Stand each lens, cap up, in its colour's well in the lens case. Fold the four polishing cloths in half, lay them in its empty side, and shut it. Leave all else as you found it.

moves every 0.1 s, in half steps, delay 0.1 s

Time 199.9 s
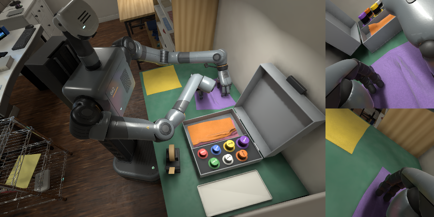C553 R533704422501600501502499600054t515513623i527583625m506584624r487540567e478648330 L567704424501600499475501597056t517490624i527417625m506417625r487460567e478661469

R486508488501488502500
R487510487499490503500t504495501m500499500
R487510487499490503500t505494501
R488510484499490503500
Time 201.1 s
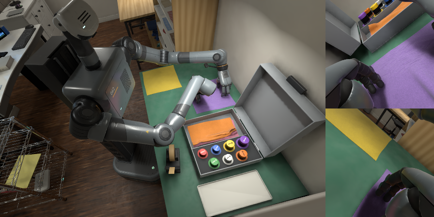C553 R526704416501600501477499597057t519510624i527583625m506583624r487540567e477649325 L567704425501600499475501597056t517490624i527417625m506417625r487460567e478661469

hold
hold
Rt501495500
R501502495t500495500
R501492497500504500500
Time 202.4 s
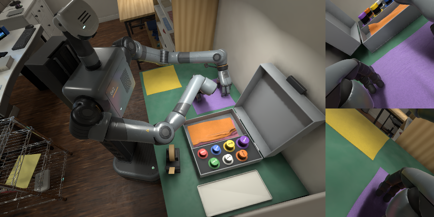C553 R527704417499600501480499598055t517511624i527583625m506583625r487540567e478649327 L567704424501600499476501597056t517490624i527417625m506417624r487460567e478661469

hold
L500508500498502501500
Rt499501500i500498500m500498500 Lt501497500i500502500m500502500
Rt500506500i500497500m500497500r500500499 L501508502t501493500i500503500m500503500r500500499
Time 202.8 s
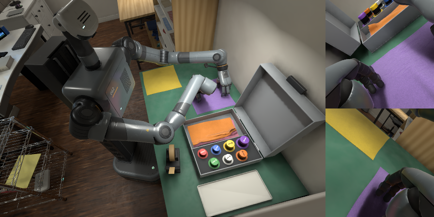C553 R527704417500600501480499598056t517511624i527583625m506583624r487540567e478649327 L567704425501600499476501597056t516490623i527417625m506417624r487460567e478661468

R501510497t500513499i500494500m500494499r500500497 Lt501486499i500506500m500506499r500500497
Rt501524496i499489499m500489498 Lt502476497i499511499m500511498
R502510499t502533493i499485498m500485497r500500497 Lt502467493i499515498m500514497r500500497
Rt503532492i499484497m500486497r500500497 Li499514497m500513497r500500497
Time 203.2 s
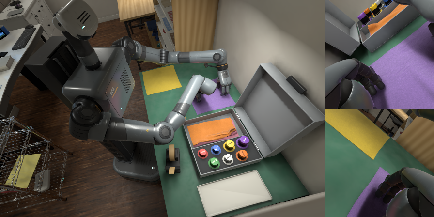C553 R527704417500600501480499598051t517513624i527580625m506579624r487540565e478649327 L567704425501600499476501597049t517486623i526421625m506421624r487460565e479661469

Rt501516496i499486498r500500497 Lt501486496i499510498
Rt500500501i499490499m500496500r500500497 Lt500502501i500504500m500501501r500500499
Rt499493504m500499502 Lt499515505i500497502m500495503r500500503
Rt499490504i500498500m500502502r500500501 Lt498521506i501494502m500492504r500500505
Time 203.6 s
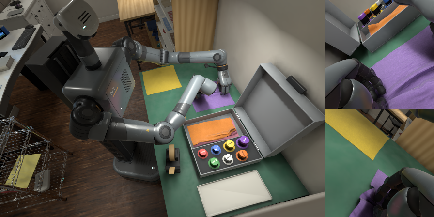C553 R527704418499600502480498598006t519544618i525568623m506564621r487540561e477649327 L567705425501600498476502597007t519458618i525434623m506435621r487460562e478661468

Rt499487504i500501501m500505502r500500504 Lt498516504i500495501m500495502
Rt499485503i500503501m500507502r500500506 Li500495501
R502508496500500500500t499489502i500501501m500504502r500500505 L500508500500500500500i500499501m500501501
R502508496t499490502m500501501
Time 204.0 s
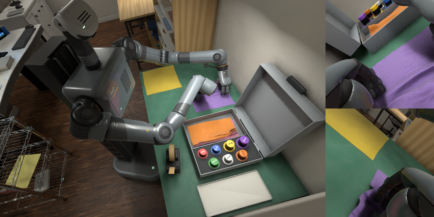C553 R527704417499600502480498598020t518532622i526569624m506568624r487540564e477649327 L567704424501600498476502597026t517472622i526429624m506429624r487460567e479661468

Rt499494502i500498501m500498501 Lt499503501i500501500m500502500
Rt499500501i500499500m500499500 Lt500498500i500502499m500503499
Rt500506499i500496499m500496499r500500498 Lt501489498i499507499m500507498r500500498
Rt501514496i499492497m500492497r500500497 L502510503498500501500t502479494i499512497m500511496r500500497
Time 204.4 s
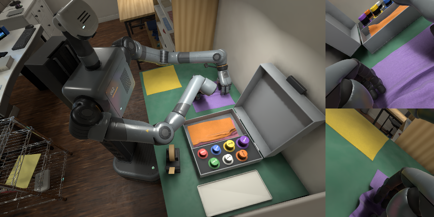C553 R527704417500600503480497598022t518530623i525568625m506568625r487540567e477649327 L567704424501600498476503597024t517472623i526431624m506432624r487460567e478661468

Rt502520493i499489497m500489496 Lt503470488i499515495m500514494
R500510500503500501500t503526490i499487496m500489495r500500497 L502508499t503473489i499514495m500512495r500500497
Rt502520492i499489497m500491497r500500497 Lt502485494r500500497
R502506496i499489497m500493498 L499504503499500498500t502487494i499511497m500507498
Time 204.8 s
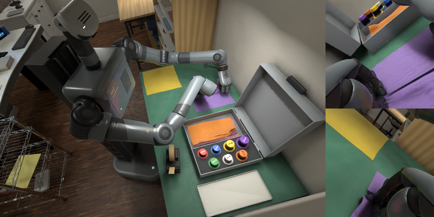C553 R527704417500600504480496598000t519548617i525561623m506557620r487540563e477650327 L567705424501600497476504597000t518453618i525439622m506443620r487460563e478661468

Rt502513494i499488496r500500497 Lt502486494i499512497m500508498r500500497
R501508497500500500500t502512494i499486496m500495498 L501506502498500501500t502485493i499514496m500509497
R501508497501500502500t502512495m500495499r500500497 Lt502484493i499514496m500509497r500500497
Rt502512494i499485495m500495498r500501497 Lt502483492i499515495m500509496r500499497
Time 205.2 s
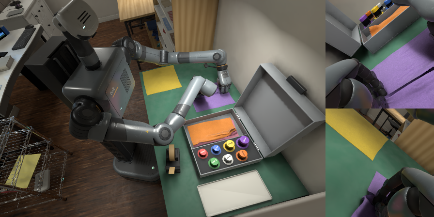C553 R527704417500600505480495598000t518552617i525560624m506553620r487540560e477650326 L567705424501600495476505597000t518453618i525440623m506445621r487460560e478661468

R501508497500500500500t502511495m500495498 L501508502500500500500t502484492
Rt502509496i499486496m500495499 Lt502485493m500509496
Rt501507497i499488496m500497499r500501499 Lt502487495i499513496m500507497r500499499
Rt501505498i499489497m500498500 Lt501489495i499512496
Rt501504499i499491497m500499500r500501499 Lt501490496m500506497r500499499
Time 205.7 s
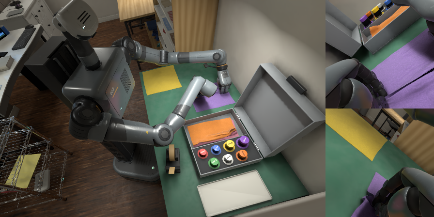C553 R527704417499600506480494598000t518551618i525559624m506552621r487542557e477650326 L567704424502600495476505597000t518453619i525440624m506445622r487458557e478661469

R502510499t500501501i499492498m500500501 Lt501493497i499511497m500505498
Rt500499501i499494498m500501501 Lt500495498i499509497m500504499
Rt500498502 Lt500496499m500503499
Rt500496502i500496499m500502501 Lt500497499i499508498
Rt500495502i500497499m500503501r500500501 Lt500498500i499507498m500502499
Rt499494502i500498500r500500502 Lt500499500i499506498m500501499
Rt499494502m500504502r500499503 Lt500499500m500501500
Rt499494502i500499500r500499504 Lt499501501m500501500
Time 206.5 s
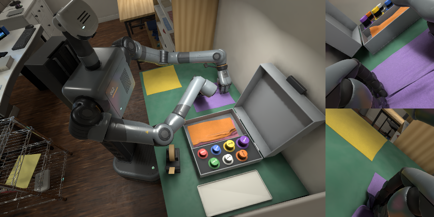C553 R527704417499600506480494598000t518546621i524557624m506553622r486542557e477650326 L567704424502600495476505597000t518454620i525441625m506445623r486457556e478661468

Rt499495502r500499504 Li500505499m500501500
Rt499495502r500499504 Lt499502501
Rt499495502i500500499m500504502 Lt499503501m500501500r500500501
Rt499492502i500501500m500505502r500499503 Lt499506502i500502499m500498501r500501505
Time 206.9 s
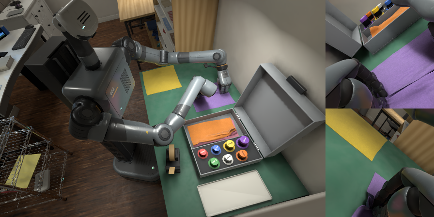C553 R527704417499600506480494598000t518545622i524557624m506553623r487541562e477650326 L567704424502600495476505597000t518454621i525441625m506445623r486457556e478661468

R501510497496498500500t499488502i500504500m500508502r500499503 Lt499513503i500497500m500493501r500502508
Rt499486502i500505501m500510502r500500504 L500510504503500501500t499514503i500496500m500492501r500500507
Rt499487502 L501508502504500502500t499512502m500493501r500500506
R502510499496500500500t499483501i501508500m500513502r500500501 Lt499516501i501493500m500492500r500501504
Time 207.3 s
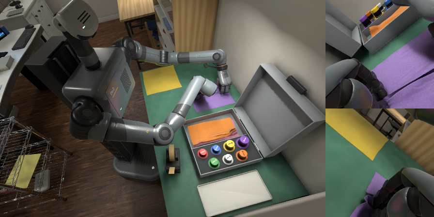C553 R527704417500600504479496598004t517539622i525560624m506558623r487540566e477650327 L567704424502600496476505597005t518461622i525440624m506439624r487459564e478661469

Rt500484502m500510502 L501508502503500501500t499516501m500494500
Rt500480501i501512500m500513501 L500508504t499520501i501490500m500491500
R501508497i501508501m500509502 Lm500497500
Rt499479501i501510500m500512501 L500508504501500502500t499519501i501490500m500496500
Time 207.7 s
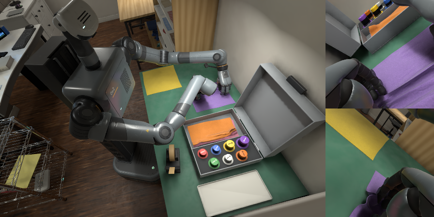C553 R527704418500600503479497598024t517529622i526569624m506569624r487540567e477649327 L567704424501600497477503597025t517472622i525432624m506431624r487460567e478661468

R501508497498500501500t499481501i501508500m500511501 Lt499518501i500495500m500497500
Rt499480501i501510500m500513501 Lt499519500m500495500
Rt500481500i501509500m500512501 Lt499519500i500497500m500494500
Rt500483499i500502500m500509500 L500508504503500501500t499517499i500497500m500495500
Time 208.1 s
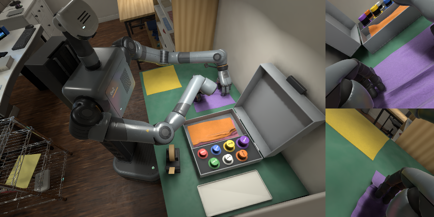C553 R527704418500600502479498598048t517515623i527579624m506580625r487540567e477649327 L567704424501600497477503597042t517484623i526425624m506426624r487460567e479661468

Rt500486499i500498500 Lt499514500
Rt500505500i500495500m500498499 Lt500500501i500502500m500503500r500500499
Rt501523498i499490499m500490498r500500497 Lt501483500i499507499m500508498r500500497
Rt502536494i499485498m500483497 L499508503t502470497i499513498m500513497
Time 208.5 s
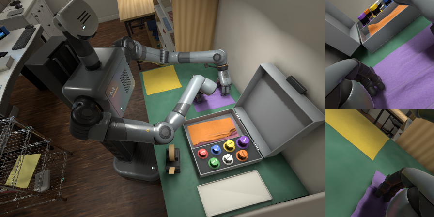C553 R527704417500600502479498598054t517510623i526579624m506582624r487540566e477649327 L567704424501600499477502597052t517493623i526424624m506425624r487460567e479661468

R500508500500500500500t503536492i499487498m500484497r500500497 Lt503464493i499515497m500514496r500500497
Rt502526493i499490498m500489498r500500497 Lt502473495i499510498m500509498r500500497
Rt500506500i499493500m500494500r500500497 Lt501490498i500505500m500505500r500500497
Rt499493504i500496500m500499501r500500497 Lt499505502m500502502r500500497
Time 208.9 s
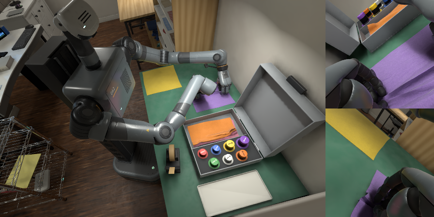C553 R527704418500600502479498598006t519544616i525567623m506565621r487540563e477649327 L567705425501600499477502597007t519462619i525437622m506438621r487460563e478661468

R502506496t499490505i500497501m500500502r500500497 Lt499509503i500501501r500500497
Rt499491504 Lt499508503i500501501m500500502
Rt499493503i500498501m500501502r500501498 Lm500500501r500499498
Lt499505502i500500501m500500501
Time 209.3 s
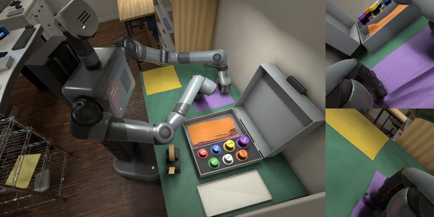C553 R527704418500600502480498598011t518537621i525566624m506564623r487540559e477649327 L567705424501600498477502597011t518467621i525439623m506440623r487460560e478661468

Rt500497501m500500501r500501500 Li500500501r500499501
Rr500500502 Lr500500502
Rt500497501r500500503 Li500500501r500500503
R502506496r500500504 L499504503r500500503
R502496496495500499500 L499492503496502500500r500500503
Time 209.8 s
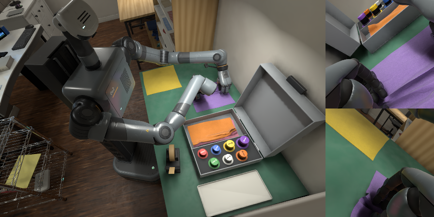C553 R527704418500600502480498598015t517534622i525566625m506564624r487541560e477649327 L567704424501600498477502597012t517468622i525440624m506440624r487459560e479661468

R502482499490500499500t500497501i500499500r500500503 L500478504493502500500t500503501m500501501
R497474511487500498500t500493501i500504500m500505501 L501472509492502498500t500506501i500495501m500495502r500501502
R493476523486500497500t500496500i500502500m500502500r500499503 L498476513489502497500t500501500i500496500m500496500r500501503
R493482527486500497500t500491500i501507500m500508500r500499503e512470528 L498480515489502497500t500505500i501490500m500489500
